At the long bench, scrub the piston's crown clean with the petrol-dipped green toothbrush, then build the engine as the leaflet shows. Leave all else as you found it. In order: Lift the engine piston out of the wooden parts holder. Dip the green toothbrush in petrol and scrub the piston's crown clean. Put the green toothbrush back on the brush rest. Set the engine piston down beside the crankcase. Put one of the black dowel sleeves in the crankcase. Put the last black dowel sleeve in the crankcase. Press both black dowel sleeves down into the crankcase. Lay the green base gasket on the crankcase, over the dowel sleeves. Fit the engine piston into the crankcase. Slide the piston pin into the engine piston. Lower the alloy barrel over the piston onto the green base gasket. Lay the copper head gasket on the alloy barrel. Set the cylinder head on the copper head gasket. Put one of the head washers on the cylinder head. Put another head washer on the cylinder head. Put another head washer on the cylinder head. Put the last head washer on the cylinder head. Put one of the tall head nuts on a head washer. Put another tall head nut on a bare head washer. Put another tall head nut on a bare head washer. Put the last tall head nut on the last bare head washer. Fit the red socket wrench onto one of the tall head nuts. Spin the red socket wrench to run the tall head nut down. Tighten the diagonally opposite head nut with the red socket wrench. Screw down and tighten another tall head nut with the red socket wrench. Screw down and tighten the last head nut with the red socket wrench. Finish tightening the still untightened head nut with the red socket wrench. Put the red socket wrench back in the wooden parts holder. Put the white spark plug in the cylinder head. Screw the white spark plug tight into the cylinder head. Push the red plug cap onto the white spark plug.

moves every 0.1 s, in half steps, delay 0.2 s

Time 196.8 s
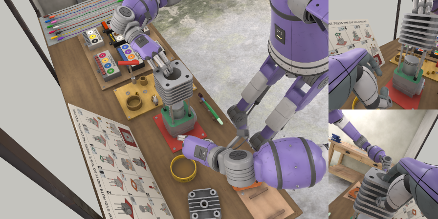C553 R486657403543584467538450423019t515530623i523565625m506565625r490543556e490644498 L508685355501578563597515481016t517475607i517431607m506456574r490459566e603640325

R499552502
R500540500
R500522500
R501508503
R501500503
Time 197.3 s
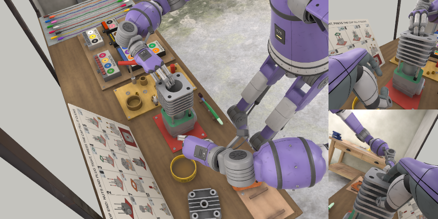C553 R486671403543584467538450423019t514530623i523565625m506565625r490543556e492649498 L507685355501578563597515481016t517475607i517431607m506456574r490459566e603640325

R499498502
R500500500
hold
hold
R501502498500500500500t502526491i499488497m499485493
Rt500509498i500496499m499495498
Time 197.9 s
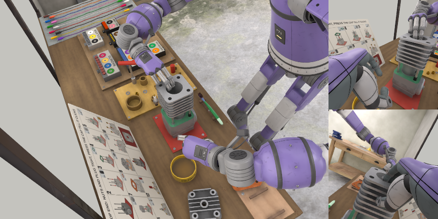C553 R486672403543584467538450423019t514530623i523565625m506565625r490543556e493649498 L508685355501578563597515481016t517475607i517431607m506456574r490459566e603640325

Rt500499500i500501500m500501500
Rt500499500i500502500
Rt500499500i500502500m500502500
Rt500499500i500502500m500502500
Rt500494500i500505500m500506500r500499502
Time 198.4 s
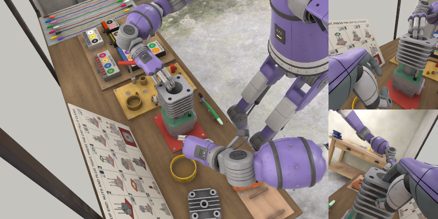C553 R486672403543584467538450423025t515527624i523567625m506567625r490543556e493649497 L508685355501578563597515481016t517475607i517431607m506456574r490459566e603640325

Rt500487500i500511500m500510500r500499505
Rt500480500i501516500m500514500r500497507
Ri501515500m500514500r500498506
Rt500492500i500508500r500499506
Ri500503500r500500506
hold
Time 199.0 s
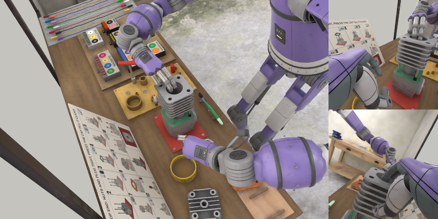C553 R486672403543584466538450423061t515508624i524585625m507584625r490540562e493649498 L508685355501578563597515481016t517475607i517431607m506456574r490459566e603640325

R502504501r500500504
hold
hold
R503500499
R503488499
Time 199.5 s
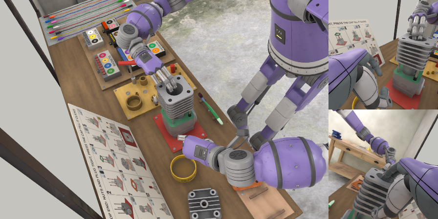C553 R486672403542584466538449423064t515507624i524586625m507586625r490540567e493649498 L508685355501578563597515481016t517475607i517431607m506456574r490459566e603640325

R500474500502500501500
R499462502506500507500r500500499
R501454503512502514500r500500498
R503452499516502519500r500500498e481450505
R505454493521502524500
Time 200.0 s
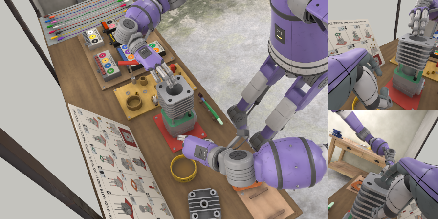C553 R486665404538587470540455420064t515507624i524586625m507586625r490540568e491645499 L508684355501578563597515481016t517475607i517431607m506456574r490459566e603640325

R511460485522504526500
R517468475522504526500
R523486466522502526500
R524504462522502526500
R520516467521502524500
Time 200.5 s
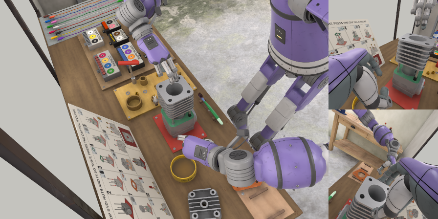C553 R489656399515598488546482413064t515507624i524586625m507586625r490540567e486632493 L508685355501578563597515481016t517475607i517431607m506456574r490459566e602640325

R514522476518502520500
R510524487509502515500
R503524497
R499516502502500501500
hold
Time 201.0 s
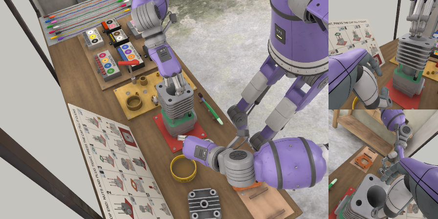C553 R492662394500600500545500411064t515507624i524586625m507586625r490540567e484629486 L508685355501578563597515481016t517475607i517431607m506456574r490459566e602640325

hold
R501508498
R500516500
R500522500
R500526500
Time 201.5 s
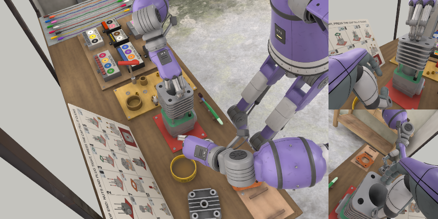C553 R492664394500600501546501411064t515507624i524586625m507586625r490540567e485630486 L508684355500578563597515481016t517475607i517431607m506456574r490459566e602640325

R500526500e500506504
R500526500
R500526500t501502501
R500526500
R500526500
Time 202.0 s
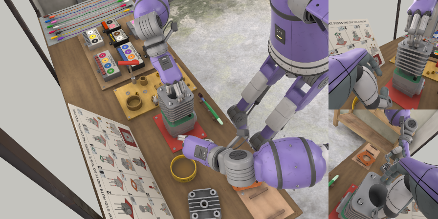C553 R492670394500600501546501411064t515506624i524586625m507586625r490540567e485632486 L508684355501578563597515481016t517475607i517431607m506456574r490459566e603640325

R500528500
R500526500t500503500m499502500
R500528500i500498500m500499500r500500499
R500530500t500509500i500495500m500496500r500500497
R500526500t500514499i500493500m500494499
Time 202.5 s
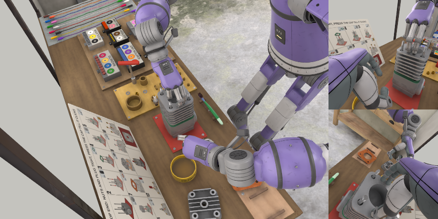C553 R492675394500600501546501411064t515507625i524586625m506586625r490540566e486635487 L508684355500578563597515481016t517475607i517431607m506456574r490459566e603640325

R500516500t500498499i500502500m500502500r500500502
Rt500496500i500504500
Rt500493500i500505500
Rt500494500i500505500r500501502
R500510500t500494500i500504500m500502501r500502502 L501502498t500499500
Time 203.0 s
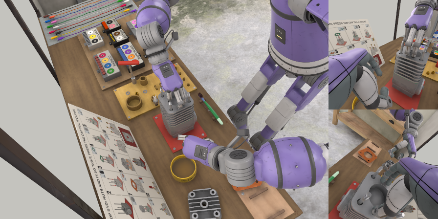C553 R492677394500600500545500411059t515511624i524585625m506585625r490539565e486636487 L508684355501578563597515481016t517475607i517431607m506456574r490459566e603640325

R500498500t500494500 L509508493494496498500
R501478498i500503500 L521516487488492497500
R502448496t499500500i500499500r499501502 L534524480480488496500
R499430502500502500500t500503500r499500500 L547530476474484496500
R489434515497510497500i500498500m500499500 L552536474470482494500
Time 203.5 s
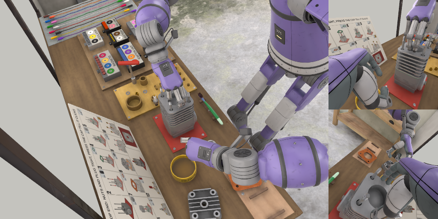C553 R492672394500600500545500411068t515504624i524588625m506587626r490541567e485634487 L512688352499583556598511485016t517474607i517431607m506456574r490459566e608637324

R476450531495520491500r500499499e498476542 L554538475470484494500
R465476544494528489500 L551536476470484494500
R459496552492532488500 L549536475471482492500
R457506558492532488500 L552538474471482492500
R458508559492532488500 L552538474470484494500
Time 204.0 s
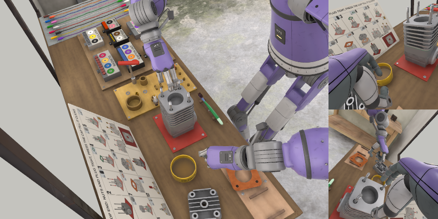C553 R485662403507600495527493404064t515507624i524587625m506586626r490540566e486630499 L526698344497595531600503500016t517474607i517431607m506456574r490459566e621629323

R459512557492532488500 L549540475470484494500
R457514556492532488500 L547542474470484494500
R457514556492532488500 L545546475470482494500
R457514556493532486500e528494559 L539546479472484495500
R457512556492532488500 L525538487477488497500
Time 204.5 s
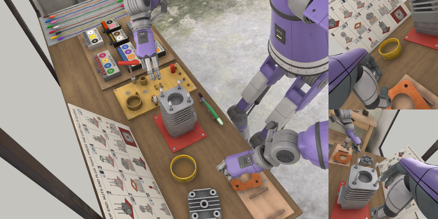C553 R474665418515598484496484401064t515507624i524587625m506586626r490540566e493632517 L539710337500600504599500515016t517474607i517431607m506456574r490459566e628626325

R461512553492530488500 L512528492484492498500
R470510542493524491500 L503516497
R480506528496516494500 L501506498496498498500
R489502515499508497500
L500500500
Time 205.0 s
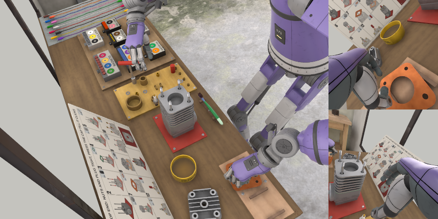C553 R465667430519594473471479407064t515507624i524587625m506586626r490540566e499630529 L543716334502600491598500522016t517474607i517431607m506456574r490459566e628629325

hold
hold
L493506506
L484512513
L478518517
L476520516
